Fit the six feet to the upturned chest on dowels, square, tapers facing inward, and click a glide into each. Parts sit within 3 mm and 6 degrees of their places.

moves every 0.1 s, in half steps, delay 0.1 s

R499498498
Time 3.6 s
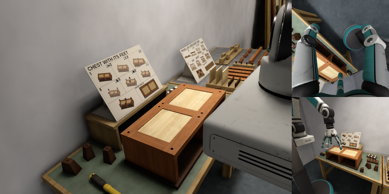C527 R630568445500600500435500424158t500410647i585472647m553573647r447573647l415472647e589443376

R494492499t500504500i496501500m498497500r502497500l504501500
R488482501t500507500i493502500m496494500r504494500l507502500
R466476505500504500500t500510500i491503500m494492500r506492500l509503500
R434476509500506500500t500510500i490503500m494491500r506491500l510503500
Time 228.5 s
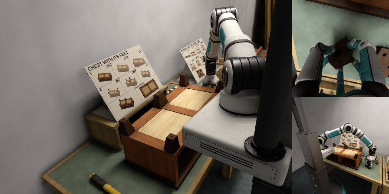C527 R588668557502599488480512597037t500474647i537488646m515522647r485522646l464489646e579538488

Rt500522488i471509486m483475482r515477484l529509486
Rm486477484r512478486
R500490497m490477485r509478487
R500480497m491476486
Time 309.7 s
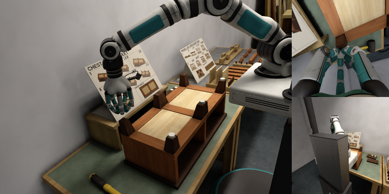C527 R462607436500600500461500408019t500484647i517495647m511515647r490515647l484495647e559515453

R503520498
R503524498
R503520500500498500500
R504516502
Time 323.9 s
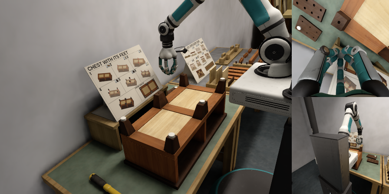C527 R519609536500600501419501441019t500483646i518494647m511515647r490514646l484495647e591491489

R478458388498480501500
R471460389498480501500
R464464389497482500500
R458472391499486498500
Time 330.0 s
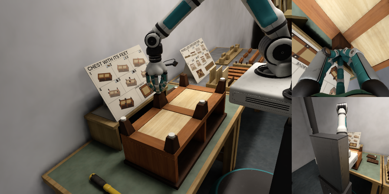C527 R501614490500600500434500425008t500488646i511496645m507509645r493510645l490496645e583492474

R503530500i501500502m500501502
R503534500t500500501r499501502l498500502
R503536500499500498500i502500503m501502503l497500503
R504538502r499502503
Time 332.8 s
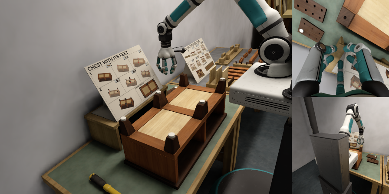C527 R521615558500600499409499458038t500473647i526492646m516522647r484522647l473491646e587499502

R534530612502524499500
R535534609500524500500
R534538607501524502500
R531544604503522500500
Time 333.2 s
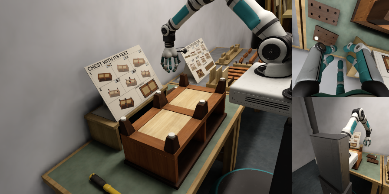C527 R529624585500600499403500478038t500473647i526492646m516522647r484522647l473491646e585509516

R532552601503522500500
R531560597502520499500
R528568589500518500500
R522580576501516502500
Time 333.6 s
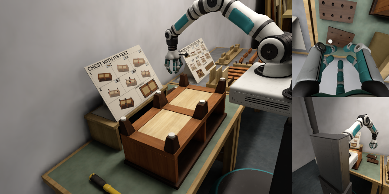C527 R535639606500600499400500492038t500473647i526492646m516522647r484522647l473491646e584526530

R519586558503514500500
R512580536503508500500
R505568516503504500500
R502552506
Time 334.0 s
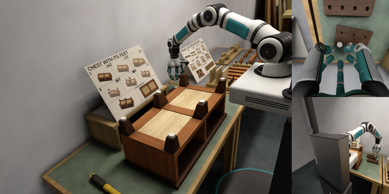C527 R537654613500600500400500498038t500473647i526492646m516522647r484522647l473491646e584541538

R501540502
R502526499
R500516497
hold
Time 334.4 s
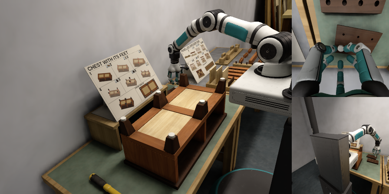C527 R537661614500600500400500498038t500473647i526492646m516522647r484522647l473491646e583546539

R502500499
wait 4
R500498497
R499498496
hold
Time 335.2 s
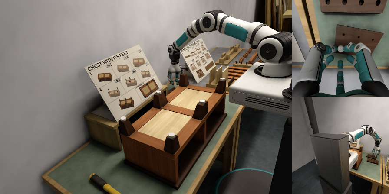C527 R537661614500600500400500498038t500473647i526492646m516522647r484522647l473491646e583546539

hold
hold
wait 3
R502514499
R502528499
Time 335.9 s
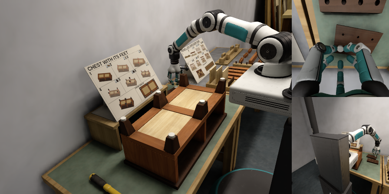C527 R537664613500600500400500498038t500473647i526492646m516522647r484522647l473491646e583547539

R502536499
R500532500t500502500i499500500m499499500r501498500l501501500
R502528499t500505500i496501500m497496500r503495500l504502500
R502516499t500505500
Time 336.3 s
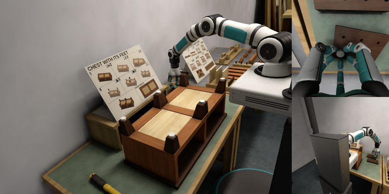C527 R536670614500600500400500498033t500476647i524492646m515520647r486520647l475492647e582553540

R503508498t500505500i496501500m497496500r503495500l505501500
Rt500505500i496501500m497496500r503496500l505501500
Rt500505500i496501500m497496500r503496500l505501500
Rt500505500i496502500m497496500r503496500l505502500
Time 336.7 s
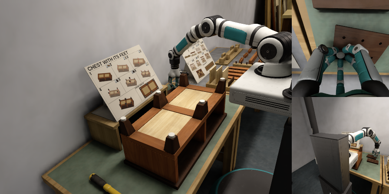C527 R536670614500600500400500498022t500481647i520493646m512516647r489516647l480494647e582553540

Rt500505500i496502500m497496500r503495500l505502500
Rt500501500i496502500m499500500r503495500l505502500
Ri498501500r500499499l505502500
Rt500503498i498500499m498497498r502497498l502501499
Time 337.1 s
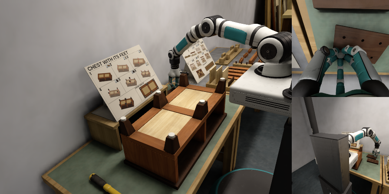C527 R536670614500600501400500498020t500482647i518494647m511516647r490514647l484495647e582553540

Rt500506497i494502497m496494497r504495497l504501497
R502506496
R502504496t500505498
R502500496l504501498
R502492496
R503484498
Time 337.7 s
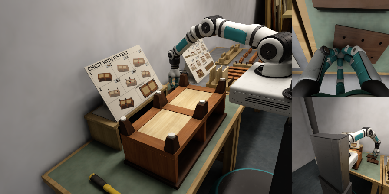C527 R536670613500600500400500498019t500483647i517494647m511514647r490514647l484495646e582553540

R503476498
R503474498
R502476499
R502486499
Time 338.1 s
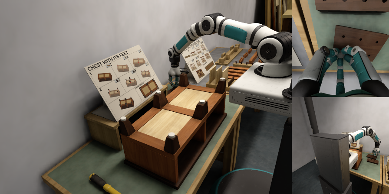C527 R537665613500600500400500498019t500483647i517494647m511514647r490514647l484495646e582549539

hold
hold
R500482497
R501464492500498500500
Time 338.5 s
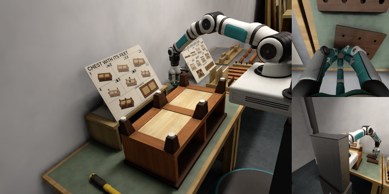C527 R537665613500600500400500498019t500483647i517494647m511514647r490514647l484495646e582547539

R502438473500496500500
R505418454500492500500
R505404434500490500500
R507402420498488501500
